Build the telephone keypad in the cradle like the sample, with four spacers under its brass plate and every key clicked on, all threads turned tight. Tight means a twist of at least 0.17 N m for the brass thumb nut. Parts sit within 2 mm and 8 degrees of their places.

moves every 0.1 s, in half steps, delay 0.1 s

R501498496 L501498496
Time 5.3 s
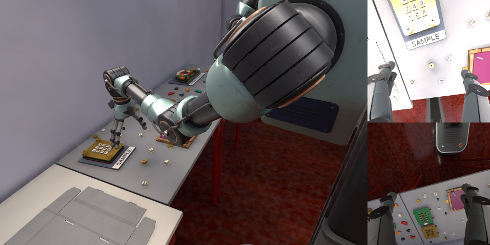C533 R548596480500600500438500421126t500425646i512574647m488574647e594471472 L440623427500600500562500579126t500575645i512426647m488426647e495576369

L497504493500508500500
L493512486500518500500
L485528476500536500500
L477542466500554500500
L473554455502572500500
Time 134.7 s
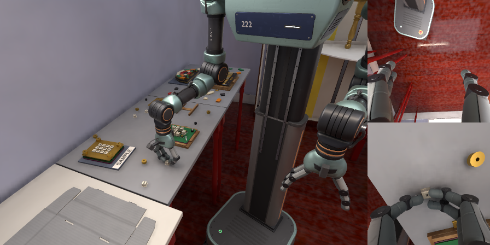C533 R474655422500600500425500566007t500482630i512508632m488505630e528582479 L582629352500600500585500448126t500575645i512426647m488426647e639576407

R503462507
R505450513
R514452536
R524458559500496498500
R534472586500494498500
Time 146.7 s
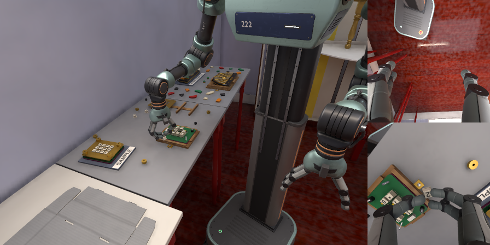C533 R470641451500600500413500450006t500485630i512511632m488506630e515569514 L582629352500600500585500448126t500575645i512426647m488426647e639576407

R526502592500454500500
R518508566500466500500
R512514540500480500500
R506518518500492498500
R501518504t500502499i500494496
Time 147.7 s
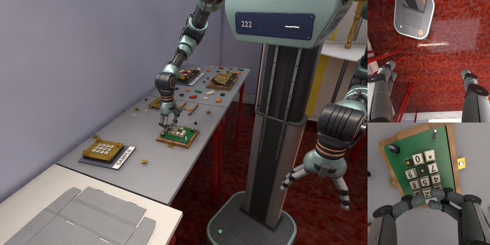C533 R476647473501600500439500421007t500485630i512510631m488506630e511550533 L582629353500600500585500448126t500575645i512426647m488426647e639576407

hold
hold
hold
R500500498
hold
R500498498
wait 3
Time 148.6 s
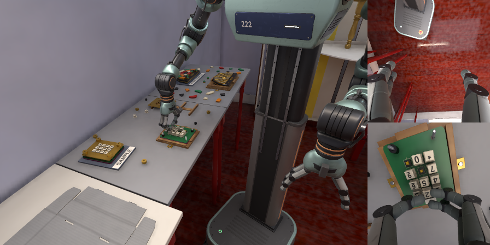C533 R476647473501600500439500421007t500485630i512510631m488506630e511551533 L582629353500600500585500448126t500575645i512426647m488426647e639576407

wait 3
R502502500500494502500
R502504500500490502500
R502504500
R500504498500498500500
Ri500496498
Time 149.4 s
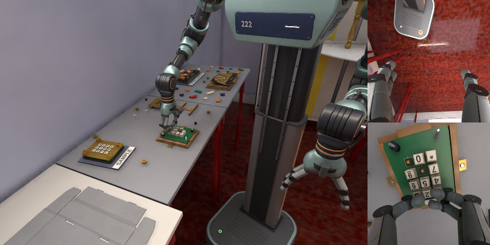C533 R476648473500600500442500418007t500485630i512510631m488506630e512552533 L582629353500600500585500448126t500575645i512426647m488426647e639576407

hold
hold
hold
hold
R502500500500498500500t500502499i500498499
Rt500499500i500499500
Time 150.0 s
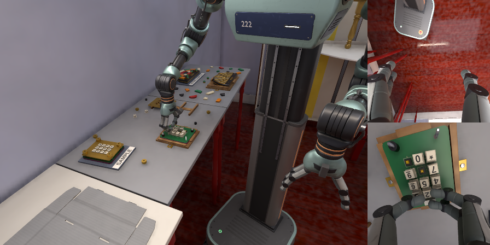C533 R476648473500600500443500418007t500485630i512510631m488506630e512552532 L582629353500600500585500448126t500575645i512426647m488426647e639576407

Rt500498500i500502500m500502500
R500498500500502500500t500497500i500503500m500503500
Rt500495500i500505500m500505500
R500498502t500492500i500509500m500512500
R492490506500498500500t500489501i500512500m500516501
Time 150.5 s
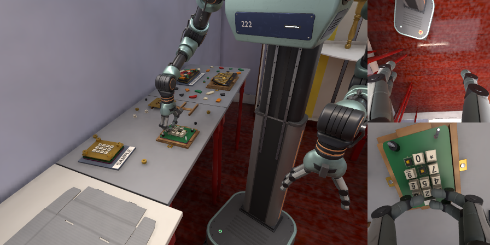C533 R476648473500600500443500418012t500482630i512513631m488508630e512552533 L582629352500600500585500448126t500575645i512426647m488426647e639576407

R482482516500494500500t500492501
R459476536500488500500t500497501
R438476556500482500500t500500499m500504500
R421484570500478500500
R413494575500476500500
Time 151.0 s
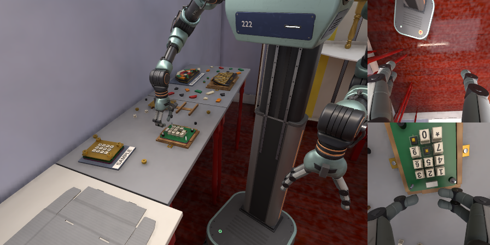C533 R467643481500600500450500413034t500473631i512525631m488524631e496537537 L582629352500600500585500448126t500575645i512426647m488426647e639576407

R411496578500474500500
R413496579500474500500
R413496579500474502500
R415498577500476502500
R413502579502476500500
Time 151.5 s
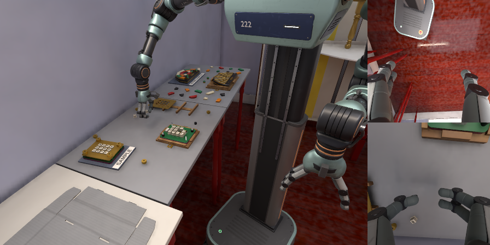C533 R439643504500600500474500403035t500473630i512525631m488525631e480523533 L582629352500600500585500448126t500575645i512426647m488426647e639576407

R420506572502476500500
R435510561500478500500
R451514546500482500500
R471518528502490502500
R486518515502494502500
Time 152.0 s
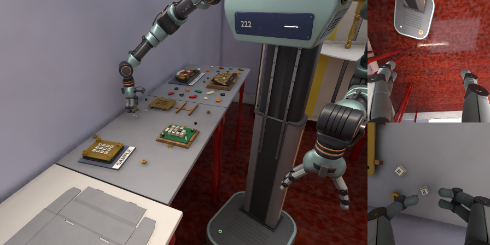C533 R421646521501600499492499400035t500473630i512525631m488525631e483539527 L582629353500600500585500448126t500575645i512426647m488426647e639576407

R497512505
R502506500
R502502500
hold
hold
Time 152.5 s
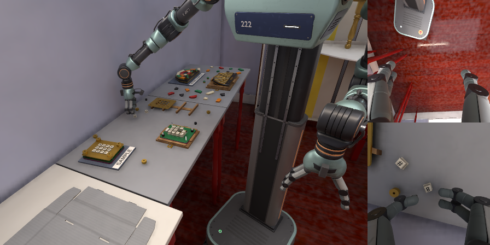C533 R420649522500600500494500400035t500473630i512525631m488525631e483542525 L582629353500600500585500448126t500575645i512426647m488426647e639576407

hold
hold
R502504498t500507500i500494500m500495500
R502510500
R500518500m500495500
R500524498i500494500m500495500
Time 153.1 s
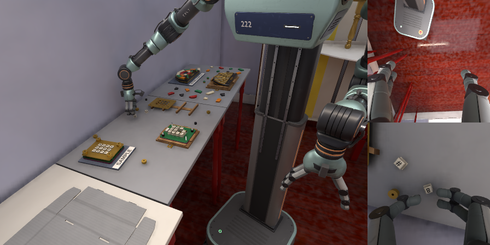C533 R419651523500600500494500400025t500479630i512520631m488521631e483544524 L582629353500600500585500448126t500575645i512426647m488426647e639576407

R502520498i500494500m500495500
R502512498t500502500m500495500
R502504498t500503500i500494500m500495500
R502500500t500504500i500494500m500495500
R502498500t500504500i500494500m500495500
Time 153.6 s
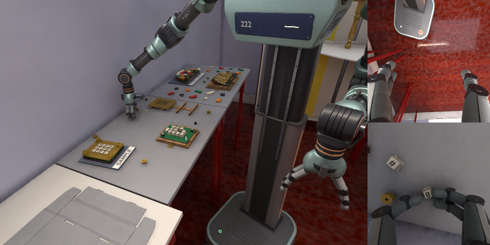C533 R419655522500600500494500400013t500483630i512512631m488514631e483549520 L582629352500600500585500448126t500575645i512426647m488426647e639576407

Rt500504500i500494500m500495500
Rt500501500i500497500m500495500
Rt500499499i500499499m500495500
Rm500495500
Rt500503498i500497498m500500499
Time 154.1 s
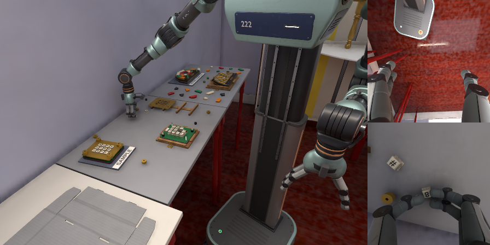C533 R419655522500600500494500400008t500483630i512509631m488507631e483549520 L582629353500600500585500448126t500575645i512426647m488426647e639576407

Rt500505498i500496498m500500499
hold
hold
hold
R502486500
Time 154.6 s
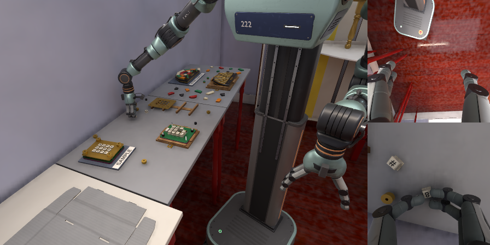C533 R419655522500600500494500400007t500484630i512510632m488507630e483549520 L582629353500600500585500448126t500575645i512426647m488426647e639576407

R502474498500502500500
R510458494500504500500
R522448482500506500500
R547452463500510500500
R570464444500516500500
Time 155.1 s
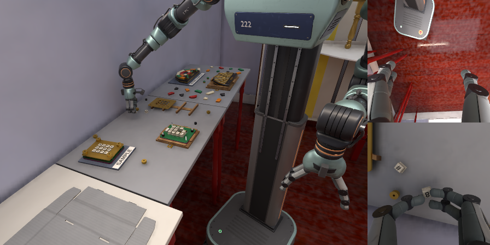C533 R424645518500600500489500401007t500485630i512510632m488507630e483534531 L582629353500600500585500448126t500575645i512426647m488426647e639576407

R588480428500522500500
R598490418498526498500
R600496418498526498500
R602498418498526500500
R602496418498526500500
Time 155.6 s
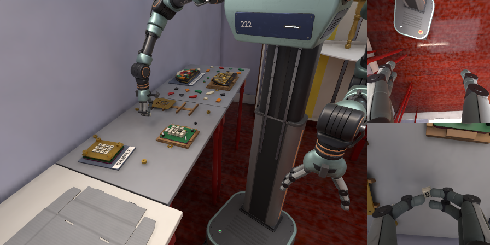C533 R450642497500600500468500405007t500485630i512510632m488507630e479520534 L582629352500600500585500448126t500575645i512426647m488426647e639576407

R602494418498526498500
R600494420500526500500
R595494423500524500500
R586494427500522500500
R578496434500520500500
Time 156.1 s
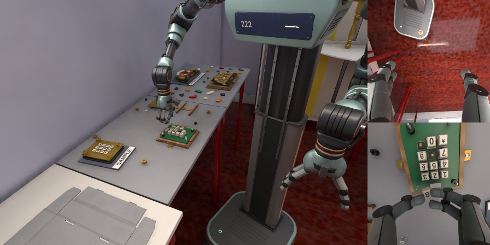C533 R474641478500600500448500414007t500485630i512510632m488507630e497535538 L582629353500600500585500448126t500575645i512426647m488426647e639576407

R558502452500514500500
R538510470500510498500
R518518486
R505522497
R500518500
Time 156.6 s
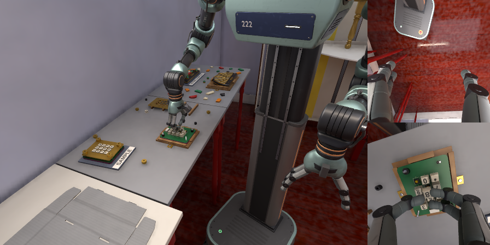C533 R485644468501600500440501420007t500485630i512510632m488507630e520554532 L582629352500600500585500448126t500575645i512426647m488426647e639576407

R502510500500500502500
R502504500t500503499i500494497
hold
hold
hold
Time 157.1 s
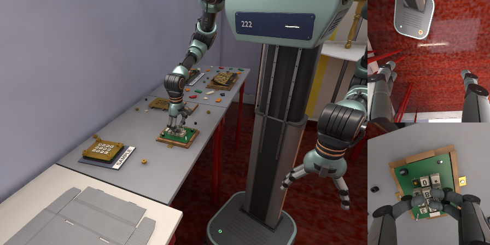C533 R485646468500600500440500420007t500484630i512510632m488507630e522556531 L582629352500600500585500448126t500575645i512426647m488426647e639576407

hold
R500502500500502500500
R500504500500504500500
R500506500500504500500
R500506500
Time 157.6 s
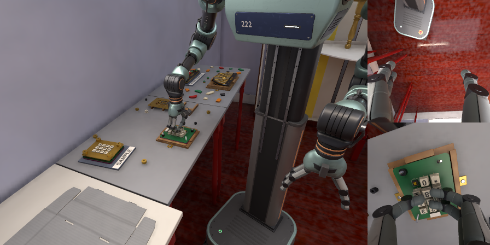C533 R485647468500600500438500421007t500484630i512510632m488507630e523556530 L582629352500600500585500448126t500575645i512426647m488426647e639576407

hold
hold
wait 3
Rt500502499i500497498
R500500500500498500500t500499500i500499500
R500500500500500500500t500498500i500502500m500502500
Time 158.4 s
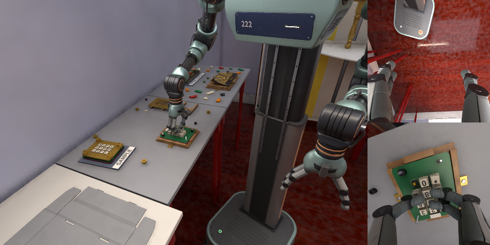C533 R485648468500600500438500421007t500484630i512510632m488507630e523557530 L582629352500600500585500448126t500575645i512426647m488426647e639576407

Rt500497500i500503500m500503500
Rt500496500i500505500m500505500
R502498500t500492500i500511500m500511500
R502492500t500490501i500513500m500511501
R500484498t500494500i500509499
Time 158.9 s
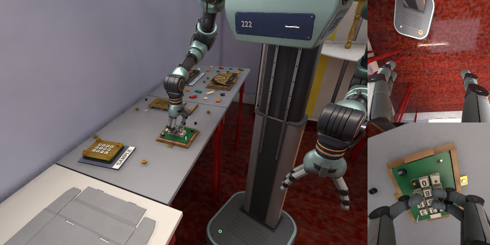C533 R485647468500600500438500421024t500476630i512518632m488516630e523556530 L582629352500600500585500448126t500575645i512426647m488426647e639576407

R500470500t500501499i500503499
R502458500m500502500
R502462500
R500472500t500502500i500499500m500501500
R500486500
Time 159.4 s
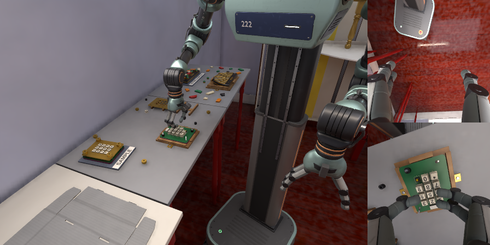C533 R485639468500600500438500421027t500477629i512522631m488520631e517551534 L582629353500600500585500448126t500575645i512426647m488426647e639576407

R500494498
hold
hold
B499500500
B494493500
B484482500
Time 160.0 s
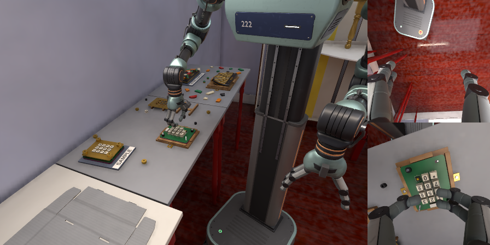C533 R485638469500600500438500421026t500478630i512521631m488521631e515549535 L582629353500600500585500448126t500575645i512426647m488426647e639576407

B474470500
B468463499
B467462499
B471467499
B480477500
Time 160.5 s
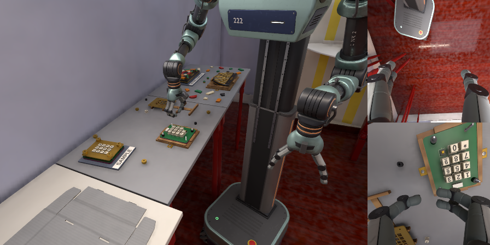C533 R483639496500600499438500422026t500478630i512521631m488521631e513549561 L579628380500600499585499448126t500575645i512426647m488426647e637576433

B491490500
hold
hold
hold
hold
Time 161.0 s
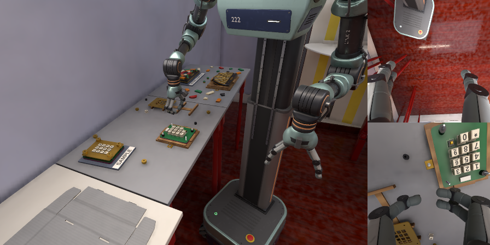C533 R483638496500600500438500422026t500478630i512521631m488521631e513549564 L580629380500600500585500448126t500575645i512426647m488426647e637576436

hold
hold
hold
hold
hold
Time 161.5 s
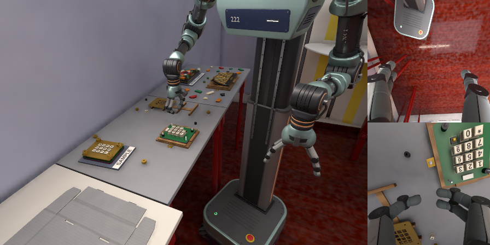C533 R482638498500600500438500422026t500478630i512521631m488521631e512549564 L579629382500600500585500448126t500575645i512426647m488426647e636576436

R486500507t500497500i500503500m500503500
R467502521500502500500t500494500i500505500m500506500
R443504536500504500500t500495500i500505500
R421506550500504500500
R405506557500506500500
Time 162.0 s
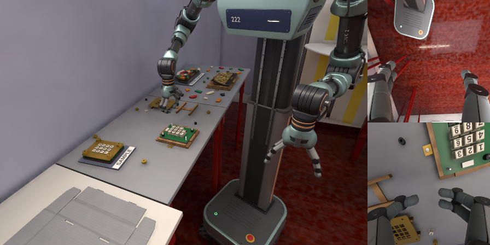C533 R470639505500600500436500423036t500473630i512526631m488526631e496538566 L579629382500600500585500448126t500575645i512426647m488426647e636576436

R403506558500506500500
R404506562500506500500
R411506568500506500500
R418504580500506502500
R433504589500506502500
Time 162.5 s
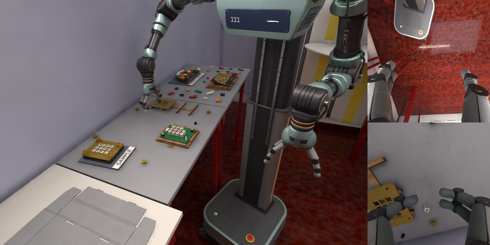C533 R447641521501600500432500427037t500473630i512526631m488527631e480525564 L579629381500600500585500448126t500575645i512426647m488426647e636576436

R444504602502506500500
R457502607502506500500
R471500612500506502500
R481498613500504502500
R483500611502504500500
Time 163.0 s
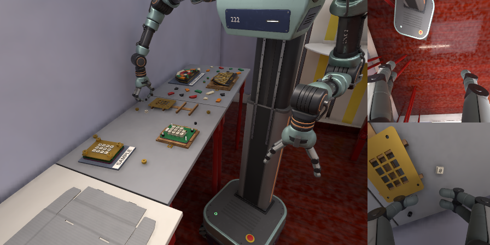C533 R433642550500600500428500430037t500473630i512526631m488527631e474517562 L579629382500600500585500448126t500575645i512426647m488426647e636576436

R487506604500506500500
R491512584
R494516564502502500500
R495518540502502500500
R498516520
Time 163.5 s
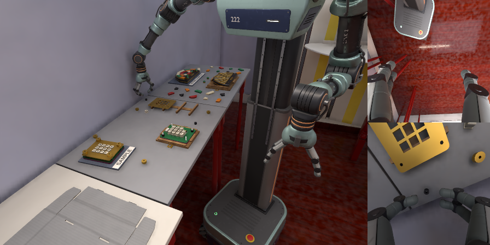C533 R430646575500600500425500433037t500473630i512526631m488527631e483530564 L579629382500600500585500448126t500575645i512426647m488426647e636576436

R501512506
R502508500
hold
hold
hold
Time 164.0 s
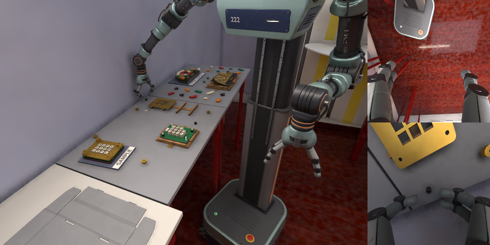C533 R430649576500600500425500433037t500473630i512526631m488527631e485534563 L579629382500600500585500448126t500575645i512426647m488426647e636576436

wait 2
R502502500t500507500i500495500m500495500
R502510500
R502518500i500495500m500495500
R500522502i500495500m500495500
R500526502i500495500m500495500
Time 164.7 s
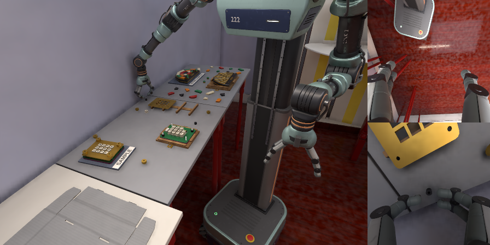C533 R429652576500600500425500433026t500479630i512522631m488522631e485538561 L579629382500600500585500448126t500575645i512426647m488426647e636576436

R502524498t500501500i500495500m500495500
R502518498t500502500i500495500m500495500
R502512498t500503500i500495500m500495500
R502504498t500504500i500495500m500495500
Rt500504500i500495500m500495500
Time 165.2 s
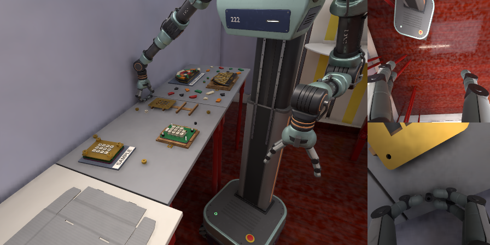C533 R429658576500600500425500433015t500482630i512514631m488514631e485546555 L579629382500600500585500448126t500575645i512426647m488426647e636576436

Rt500504500i500495500m500495500
Rt500504500i500495500m500495500
Rt500504500i500495500m500495500
Rt500505500i500495500m500495500
Rt500500499i500499499m500499499
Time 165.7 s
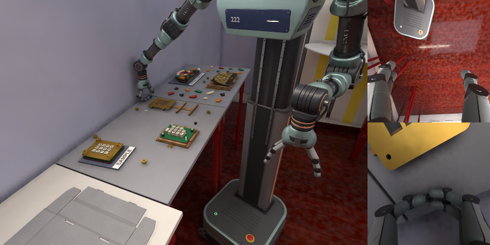C533 R429658576500600500425500433005t500487630i512508631m488509631e485546555 L579629382500600500585500448126t500575645i512426647m488426647e636576436

Rt500502497i500499498m500499498
Rt500503497i500498498m500498498
Ri500497499m500497499
Ri500497499
hold
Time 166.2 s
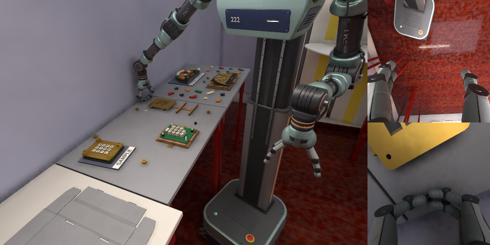C533 R429657576500600500425500433003t500487629i512508631m488508630e485546555 L579629382500600500585500448126t500575645i512426647m488426647e636576436

R502496500
R502486500
R500474498
R502456490500502500500
R505446479500506500500
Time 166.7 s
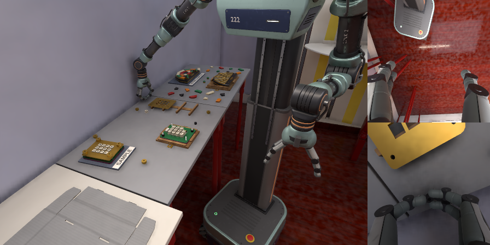C533 R429654576500600500425500434003t500487629i512507631m488508631e486543558 L579629382500600500585500448126t500575645i512426647m488426647e636576436

R513450450500510500500
R518460418500514500500
R526476393498518500500
R529490379498522500500
R532496376498522498500
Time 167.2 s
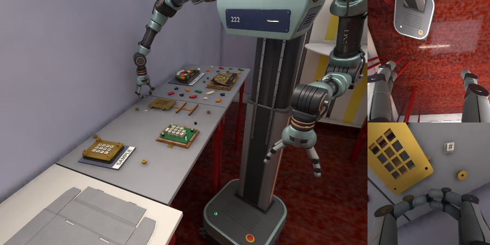C533 R434644553500600501416500445003t500487629i512507631m488508631e477519563 L579629381500600500585500448126t500575645i512426647m488426647e636576436

R534496376498522500500
R541496382500524500500
R548496386500524500500
R558496388498524500500
R567496394498522500500
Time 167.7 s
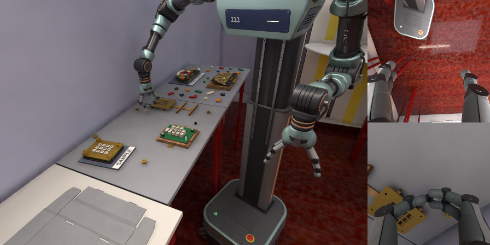C533 R445644523500600500407500462003t500487629i512507631m488508631e481526564 L579629382500600500585500448126t500575645i512426647m488426647e636576436

R576494400500522500500
R583492404500522500500
R584492410500520502500
R581494414500520500500
R570496424500518500500
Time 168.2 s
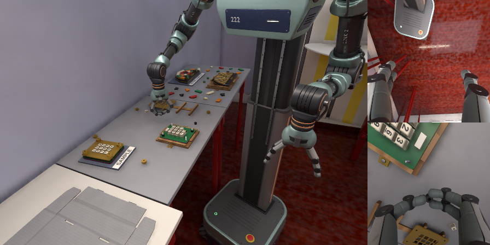C533 R468642494500600500401500484003t500487629i512507631m488508631e506555558 L579629382500600500585500448126t500575645i512426647m488426647e636576436

R556498441500514500500
R540504460500510500500
R521512478500506500500t500502500i500497498m500497498
R508512492
R502508498
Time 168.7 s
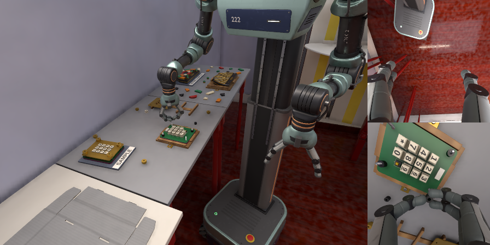C533 R477644484500600500400500492003t500487630i512507630m488507630e521566548 L579629381500600500585500448126t500575645i512426647m488426647e636576436

R500504502
hold
hold
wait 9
R500502502
R500504502
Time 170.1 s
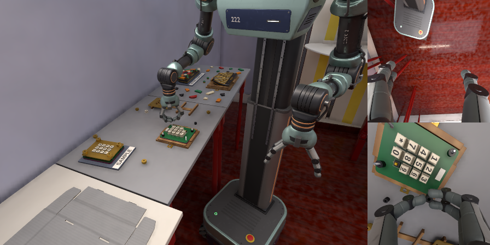C533 R477644485500600500400500492003t500487630i512507630m488507630e521567548 L579629381500600500585500448126t500575645i512426647m488426647e636576436

R500508502
R500510502
R500510502
R500510502t500503498i500498499m500498499
R502514500
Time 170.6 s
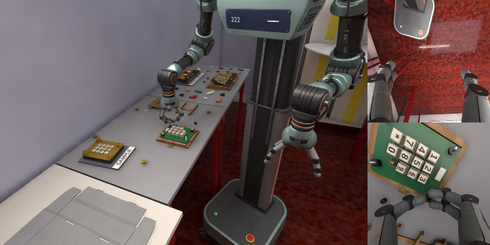C533 R477647485500600500400500492003t500487630i512507630m488507630e522567547 L579629381500600500585500448126t500575645i512426647m488426647e636576436

R502520500
R500520500
R500516500
hold
R502502500
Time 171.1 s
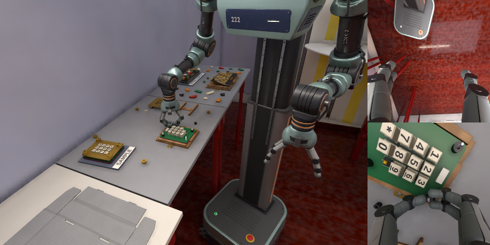C533 R476652485500600500400500492003t500487630i512507630m488507630e523569545 L579629381500600500585500448126t500575645i512426647m488426647e636576436

hold
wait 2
R500498500500498500500t500501500i500499500m500499500
Rt500499500i500501500m500501500
R500498500500500500500t500498500i500502500m500502500
R502500500500502500500t500496500i500504500m500504500
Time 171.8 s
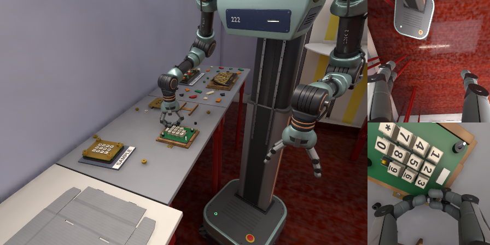C533 R476652485500600500400500491005t500486630i512508631m488508631e523569544 L579629381500600500585500448126t500575645i512426647m488426647e636576436

Rt500495500i500505500m500505500
Rt500489500i500514500m500514500
R500498500t500490500i500515500m500514500
R500496500i500512500
R500494500
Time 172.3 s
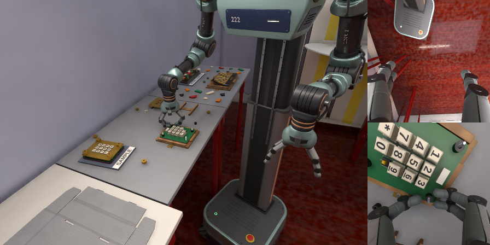C533 R477652485500600500400500492025t500477630i512519630m488519630e523569544 L579629381500600500585500448126t500575645i512426647m488426647e636576436

R502482500
R497470505500494500500
R483458519500478500500
R469456536500460500500
R452466559500438500500
